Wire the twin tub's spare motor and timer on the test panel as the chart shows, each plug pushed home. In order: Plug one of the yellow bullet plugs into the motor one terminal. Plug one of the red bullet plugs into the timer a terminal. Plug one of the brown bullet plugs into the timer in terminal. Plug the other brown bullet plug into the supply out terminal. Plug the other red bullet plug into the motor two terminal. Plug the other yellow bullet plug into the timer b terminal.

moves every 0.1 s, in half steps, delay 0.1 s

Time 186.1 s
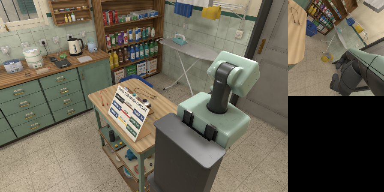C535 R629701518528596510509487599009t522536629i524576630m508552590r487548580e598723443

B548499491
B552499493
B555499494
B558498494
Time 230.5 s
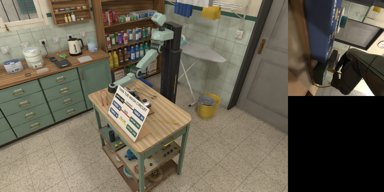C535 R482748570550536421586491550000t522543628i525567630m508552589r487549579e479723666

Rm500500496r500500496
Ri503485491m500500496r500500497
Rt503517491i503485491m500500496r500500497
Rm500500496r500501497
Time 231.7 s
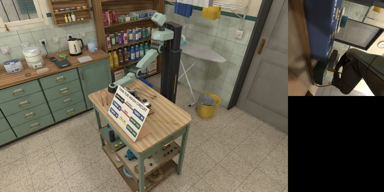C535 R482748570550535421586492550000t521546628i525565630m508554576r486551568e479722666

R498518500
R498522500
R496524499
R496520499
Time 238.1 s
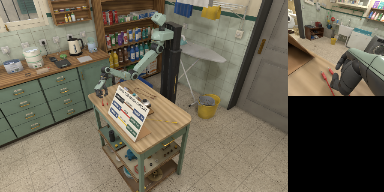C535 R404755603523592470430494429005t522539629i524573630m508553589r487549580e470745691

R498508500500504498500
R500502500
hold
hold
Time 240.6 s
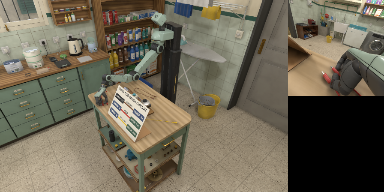C535 R402770594522592467423496436005t523539628i524572631m508553589r487549580e473746688

Rt499502500i500495500
Rt499503500i500499500
Rt500504498i501495497m500500499r500500499
Rt501512495i503488493m500500496r500500496
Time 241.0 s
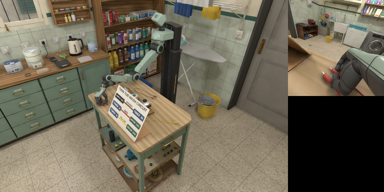C535 R402770594522592467423495436002t523539628i524568631m508553589r487549580e473746688

Rt502518492i504483490
Rt502518492i503484491m500500496r500500496
Rm500500496r500500497
Rt502518491i504484490m500500496r500500497
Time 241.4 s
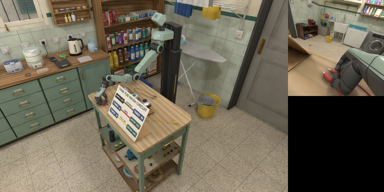C535 R402770594522592467423495436000t523542627i525565630m508553585r487549576e473746688

Rt502519491i504483490m500500496r500500497
Rm500500496r500501497
hold
Ri504483489m500500497r500501497
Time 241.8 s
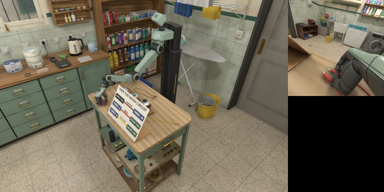C535 R402770594521592467423495437000t523542628i525565631m508553580r487549572e473746688

hold
R500506498t502520490m500501498r500501497
R500502498
R500496498
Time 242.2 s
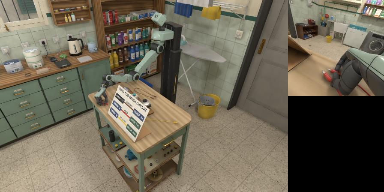C535 R402770594521592467423495437000t523542628i525565631m508553577r487550569e473746688

R500488500
R500480500t502517492i504484490m500500499r500501499
R500474500t501513494i502487492m500501498
R500476500t501509496i502490495r500501499
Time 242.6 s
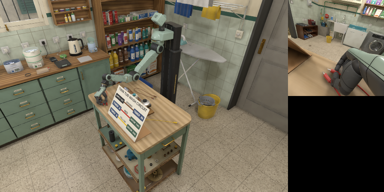C535 R402768594521592467423495437000t522542629i525565631m508554576r487551567e473745688

R498482500
R500490500t502510495m500499501
R500496500r500500501
hold
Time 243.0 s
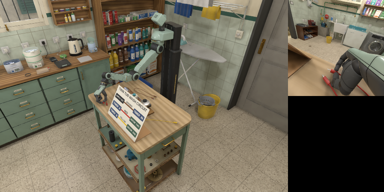C535 R402764594521592467423495437000t522542629i525565632m508555575r486552566e472744688

hold
hold
R500494500
R500482500t501510495i502490493e500484500
R500468500e502468500
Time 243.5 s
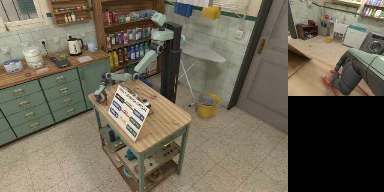C535 R402763594521592467423495436000t522542629i525565632m508554575r486552567e472744687

R500456502e500460500
R502450502t500509496i502489493e500458498
R500452500e500458498
R500460498e500460498
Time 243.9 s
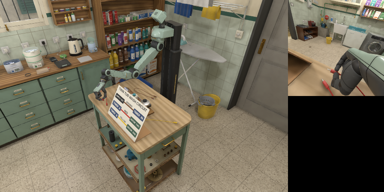C535 R402754594521592467423495437000t521542629i525565632m508554575r486552567e472736687

R500466500e502464500
R500466500e502464500
R500462500e502462500
R500462500e502462500
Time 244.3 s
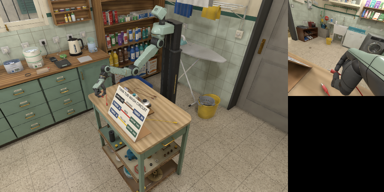C535 R402745594521592467423495437000t521542629i525565632m508554575r486552567e472727687

R500462500e502462500
R500464500e502462500
R500470500t499509496e502464502
R500484502e504478503
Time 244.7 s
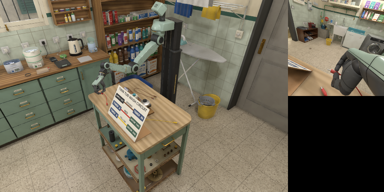C535 R402737594521592467423495437000t521542629i525565632m508554575r486552567e472718687

hold
hold
hold
hold
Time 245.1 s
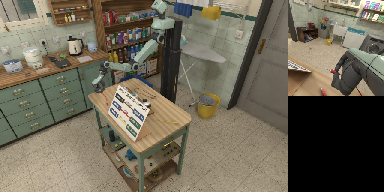C535 R402735594521592467423495437000t520542629i525565632m508554575r486552567e472715688

hold
R502496498502498502500
R506494499501496504500
R512492500503494509500
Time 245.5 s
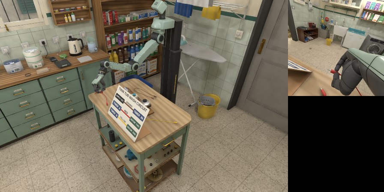C535 R403734594521592468424495436000t520542629i525565632m508554575r486552567e472715687

R516488500504490511500
R520482499506486515500
R524480500508482517500
R531478498507480521500
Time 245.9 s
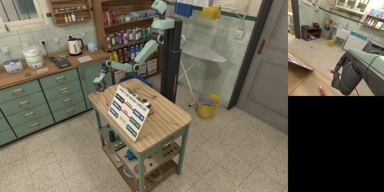C535 R406732594514595473430490429000t520542629i525565632m508554575r486552567e474716687

R533476499507478523500
R534474501505476523500t500510496i503488492
R534474501504474525500t500512495i503486491
R534476501502474525500t499510495i501488492
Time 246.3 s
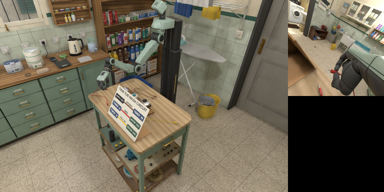C535 R413726594500598478447482417000t520542629i528565632m508554575r486552567e478719686

R532474501502474525500t501512494
R530476502502474525500t503514494i502485490
R530476502501474522500t503513494
R528476504501472522500i503485489
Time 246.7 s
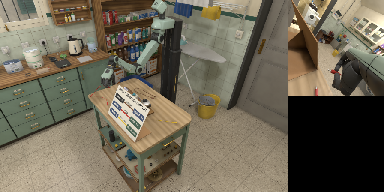C535 R420721594485597479469475408000t518542629i525565632m508554575r486552567e481723686

R523476506503472523500t503515492i503483488
R521478505503472521500t503517491i503482487
R521478507503472523500t503516492
R519478507501472522500t502513494i503485489
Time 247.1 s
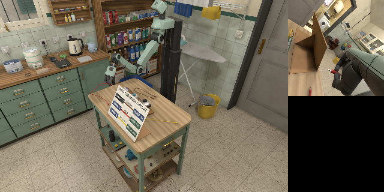C535 R424715595472593476494473404000t518542629i525565632m508554575r486552567e483724686

R519478509501472522500t502509496i502488492m500501499r500500499
R517478509499472522500t503510495i503487491
R517478509499472522500t503512494i502486490
R519476509497472522500t503514493i504484488m500499501r500500501
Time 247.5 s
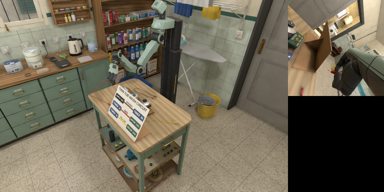C535 R428710597462587468520474405000t518542629i525565632m508555575r486552567e483725687

R519478509497470522500t502513495i503486490
R517478509495470521500t503514494i503484489
R517478511493472521500t503516492i504482487
R517480511491472521500t503518491i503481486
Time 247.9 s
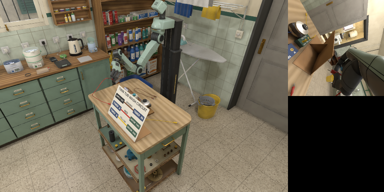C535 R432705598455578456545477414000t518542629i525565632m508554576r486552568e482726689

R515480510491472519500t503519490i504480485
R515480510491472519500
R517480509489472519500
R517488509487472518500
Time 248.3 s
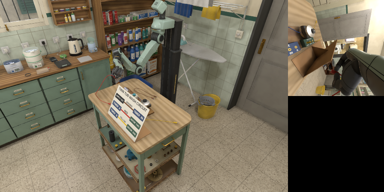C535 R436700600454567441566481427000t518542629i525565632m508554576r486552568e481727692

R519496507487470516500
R524506502488468514500
R527518498488468512500
R531534495488468510500
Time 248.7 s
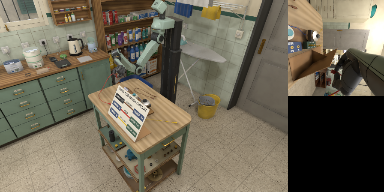C535 R441699600462555425583484447000t518542629i525565632m508554576r486552568e481729695

R535544493489466508500
R538554489489466506500
R540558488489466506500
R541562486489464504500
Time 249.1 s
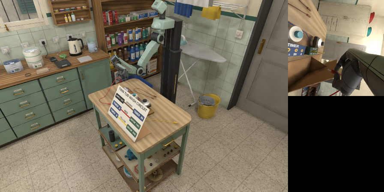C535 R450709597480545413595487471000t518542629i525565632m508554576r486552568e483733698

R541562486491464505500
R541560486489466504500
R541560486490466502500
R536556487491468503500
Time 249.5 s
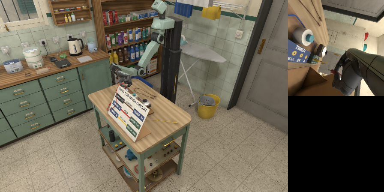C535 R460723594503537407599489498000t518542629i525565632m508554576r486552568e486735698

R532548489491472503500t502516492i504481485
R526540490492476501500t502515493i504482486
R521532493494482499500t502511495i503486490m500501499r500500499
R515522494498488500500t502508497i502489493
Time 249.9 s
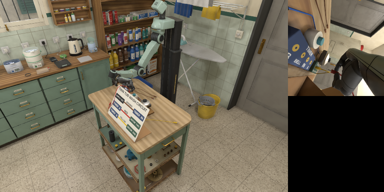C535 R468733591521530407598491520000t518542629i525565632m508554576r486552568e486733694

R511514496500492502500
R504506499500496502500
hold
hold
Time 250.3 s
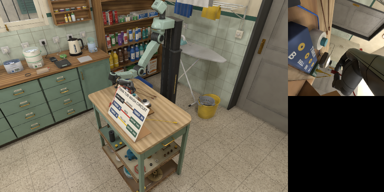C535 R470735590526529408597492525000t518542629i525565632m508555575r486552567e485731692

hold
hold
R497494504
R495488507502502500500
R492482515504504501500
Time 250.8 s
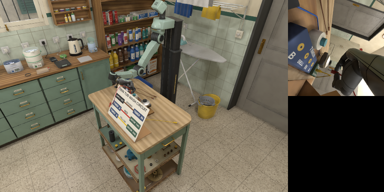C535 R469734591526530408597492524000t518542629i525565632m508555575r486552567e485731693

R489474519504506503500
R485462522504506503500
R480452525504508503500
R478440527504508503500
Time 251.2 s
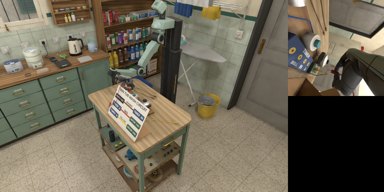C535 R466728595521533408598493520000t518542629i525565632m508555575r486552567e485732695

R477432529506508503500t503510496i503488492m500499501r500500501
R475424529504508501500t502509497i502489493
R476420527502506500500t503511496i503487491
R477416521502504500500t503513495i504485490
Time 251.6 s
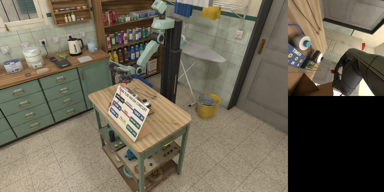C535 R461712602514537408599494513000t518542629i525565632m508554576r486552567e481730696

R477414517500504500500t502512495i503486490
R482414515500504500500t502510496i503488491m500501499r500500499
R484414512500504500500i503488492m500501500
R484412510t502509497i502489493
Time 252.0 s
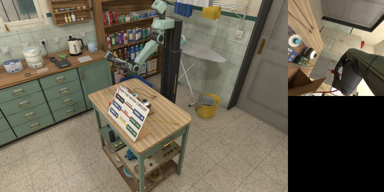C535 R456693606511538408599494509000t518542629i525565632m508554575r486552567e474723694

R487410508500502500500
R489410504
R492410501498502500500
R494414499
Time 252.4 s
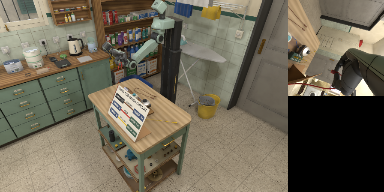C535 R453672607509538408600494508000t518542629i525565632m508555575r486552567e466711691

R494418499
R494428497
R496440497
R498450498
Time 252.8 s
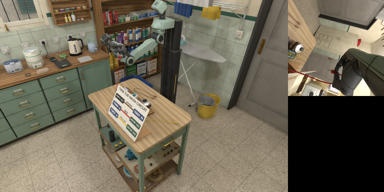C535 R452655607509538408600494507000t518542629i525565632m508555575r486552567e461698688

R498460500
R498472500
R498482500
hold
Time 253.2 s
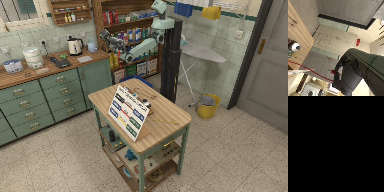C535 R451647607509538408600494507000t518542629i525565632m508555575r486552567e458691686

hold
hold
hold
hold
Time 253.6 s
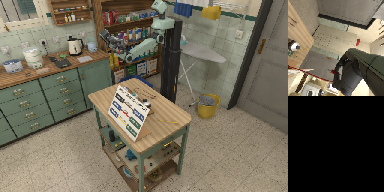C535 R451647607509537408600494507000t518542629i525565632m508555575r486552567e458690686

hold
hold
hold
hold
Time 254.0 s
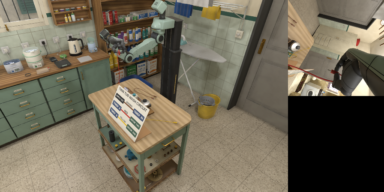C535 R451647607509537408600494507000t518542629i525565632m508555575r486552567e458690686

hold
hold
hold
hold
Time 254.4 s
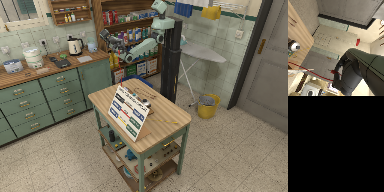C535 R451647607509537408600494507000t518542629i525565632m508555575r486552567e458690686

hold
hold
hold
hold
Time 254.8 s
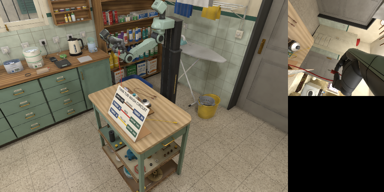C535 R451647607509537408600494507000t518542629i525565632m508555575r486552567e458690686

hold
hold
hold
hold
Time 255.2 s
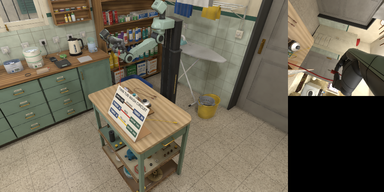C535 R451647607509537408600494507000t518542629i525565632m508555575r486552567e458690686

hold
hold
hold
hold
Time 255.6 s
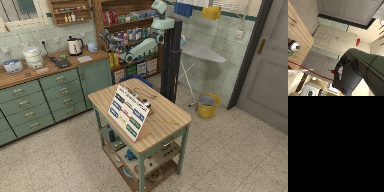C535 R451647607509537408600494507000t518542629i525565632m508555575r486552567e458690686

hold
hold
hold
hold
